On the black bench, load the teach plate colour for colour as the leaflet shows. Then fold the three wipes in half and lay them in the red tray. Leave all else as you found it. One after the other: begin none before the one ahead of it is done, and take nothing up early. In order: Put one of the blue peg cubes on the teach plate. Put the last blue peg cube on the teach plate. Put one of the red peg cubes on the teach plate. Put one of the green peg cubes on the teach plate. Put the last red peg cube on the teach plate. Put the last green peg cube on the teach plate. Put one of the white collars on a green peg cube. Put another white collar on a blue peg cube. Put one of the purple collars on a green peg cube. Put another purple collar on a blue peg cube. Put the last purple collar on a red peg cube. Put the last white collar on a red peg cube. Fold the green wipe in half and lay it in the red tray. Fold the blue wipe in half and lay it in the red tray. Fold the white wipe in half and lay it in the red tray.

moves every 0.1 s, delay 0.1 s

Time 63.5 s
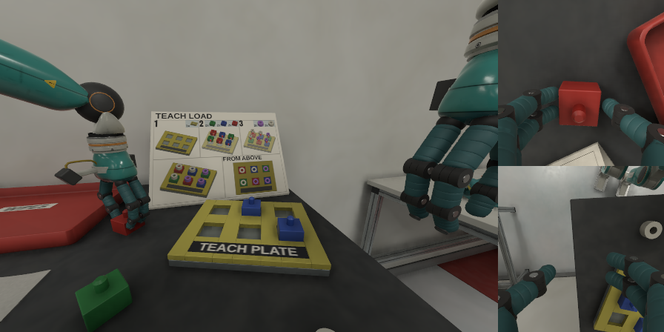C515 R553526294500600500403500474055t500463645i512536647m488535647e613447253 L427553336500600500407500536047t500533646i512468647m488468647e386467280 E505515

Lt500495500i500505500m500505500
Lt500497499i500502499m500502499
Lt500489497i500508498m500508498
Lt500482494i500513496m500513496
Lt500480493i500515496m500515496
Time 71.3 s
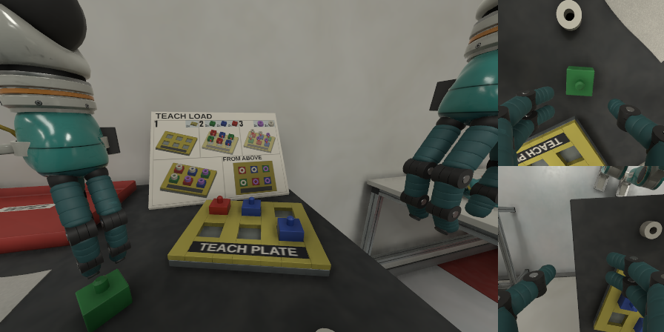C515 R553526294500600500403500474055t500463645i512536647m488535647e613447253 L449537297500600501420500559059t500539645i512463646m488463646e383454274 E505515

L500509499
hold
hold
hold
L500504500t500498500i500501500m500501500
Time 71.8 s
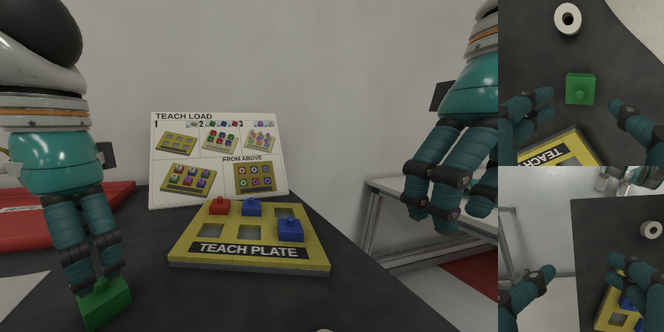C515 R553526294500600500403500474055t500463645i512536647m488535647e613447253 L449541295500600500420500560059t500539645i512463646m488463646e383455274 E505515

L500510500t500493499i500505500m500505500
L500515500t500498500i500502500m500502500
L500518500m500500501
L500519501501500499500i500499500m500499500
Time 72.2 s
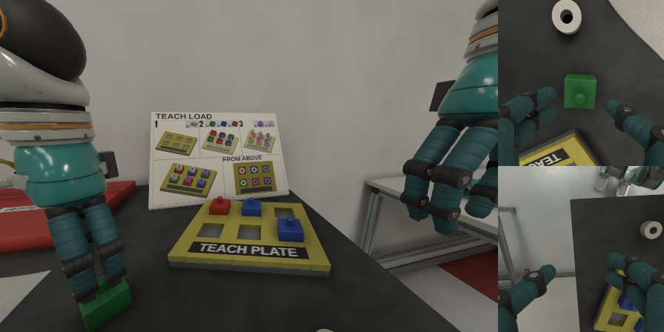C515 R553526294500600500403500474055t500463645i512536647m488535647e613447253 L449545295500600500420500560053t500535645i512465646m488465646e383458275 E505515

L500517500m500499500
L500513500500500500500t500501500
L500509500
L500505500
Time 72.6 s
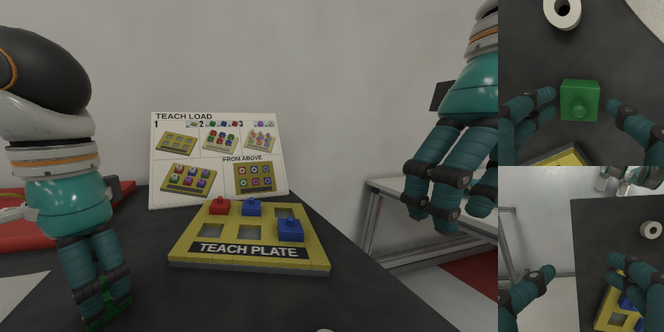C515 R553526294500600500403500474055t500463645i512536647m488535647e613447253 L449552295500600500420500560055t500537645i512465646m488464647e384462276 E505515

L500501500
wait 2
Lt500495500i500505500m500505500
hold
Lt500495500m500505500
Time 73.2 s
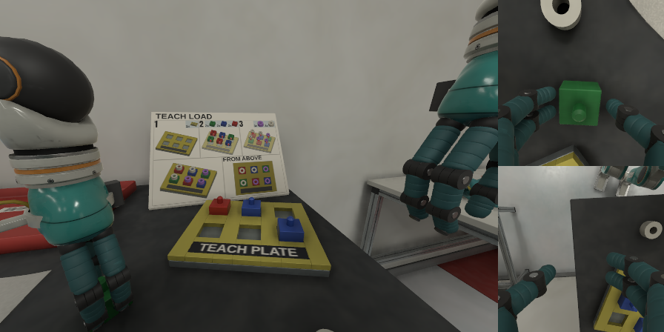C515 R553526294500600500403500474055t500463645i512536647m488535647e613447253 L449553295500600500420500560054t500536645i512465646m488465647e384462277 E505515

Lt500495500i500505500m500505500
Lt500495500i500505500m500505500
Lt500495500m500505500
Lt500499500i500501500m500501500
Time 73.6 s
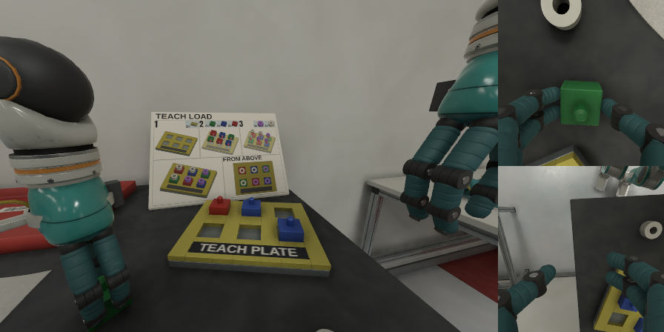C515 R553526294500600500403500474055t500463645i512536647m488535647e613447253 L449553295500600500420500560042t500530646i512471647m488471647e384462277 E505515

Lt500492498i500506499m500506499
Lt500485495i500511497m500512497
Lt500480494i500515496m500516496
Lt500481494
Lt500481494i500516496m500516496
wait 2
L500492500
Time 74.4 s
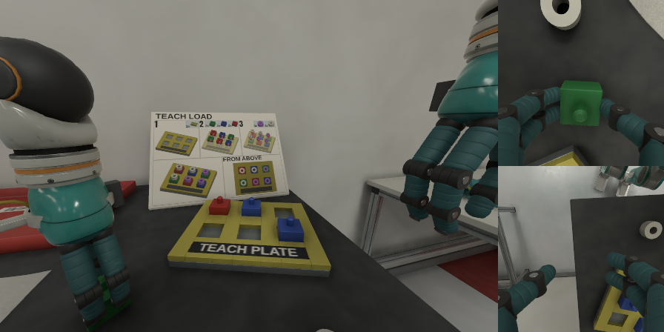C515 R553526294500600500403500474055t500463645i512536647m488535647e613447253 L449553295500600500420500560039t500528645i512472646m488472647e384462277 E505515

L500484500
L500475500e498484494
L501469501e498481493
L505469506500498500500e502484497
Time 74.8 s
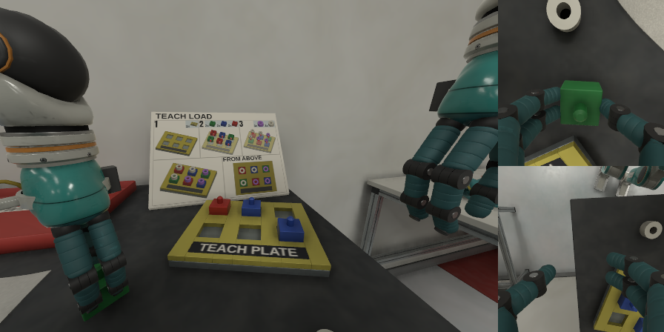C515 R553526294500600500403500474055t500463645i512536647m488535647e613447253 L449547295500600500420500560039t500528645i512472646m488472647e383459275 E505515

L510475511500496500500
L516485517500491500500
L520493522500487500500
L522498524500486501500
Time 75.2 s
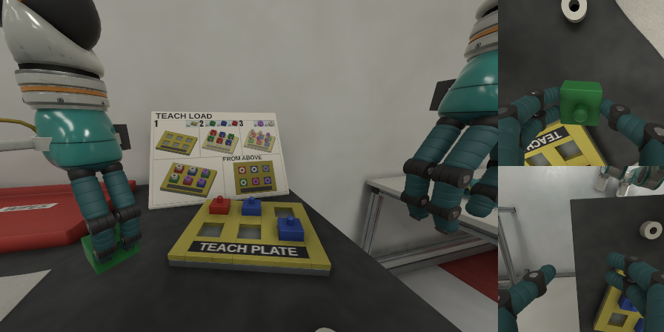C515 R553526294500600500403500474055t500463645i512536647m488535647e613446253 L453535300500600501416500554039t500528645i512472646m488472647e386453276 E505515

L523499526500486500500
L524500527500486500500
L524500526500486500500
L524500526501486500500
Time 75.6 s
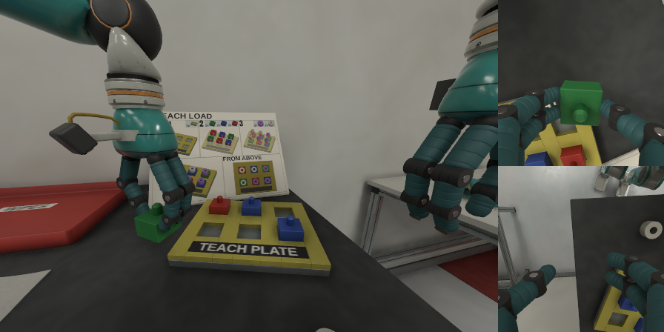C515 R553526294500600500403500474055t500463645i512536647m488535647e613446253 L461535310500600500407500537039t500528645i512472646m488472647e397455284 E505515

L523500526501486500500
L520502523500486500500e526502511
L517506519500488500500
L512514513501493500500
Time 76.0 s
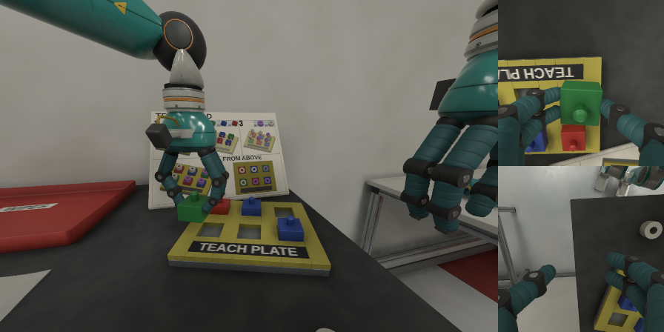C515 R553526294500600500403500474055t500463645i512536647m488535647e613446253 L473536322500600499401500514039t500528645i512472646m488472647e409456290 E505515

L506522507
L502520503
L501515501
L500507500
